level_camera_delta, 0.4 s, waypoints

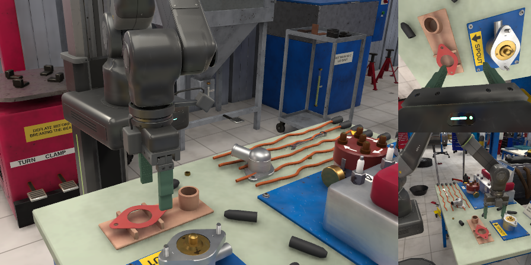R -70 353 589, 0 100 0, 43 0 -90, 83. Camera 465, 0 39 92, 100 -1 0

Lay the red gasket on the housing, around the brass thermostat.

R465543547500486501506
